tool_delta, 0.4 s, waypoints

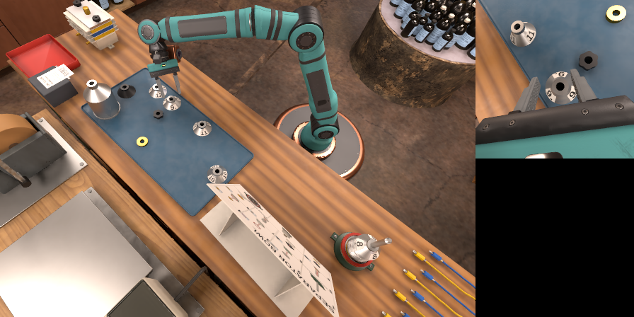R -205 801 706, 26 76 -59, -92 0 -39, 54. Base. Camera 874, 7 88 46, 100 -8 0

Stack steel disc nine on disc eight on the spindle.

R486503504500500500500 B500500500
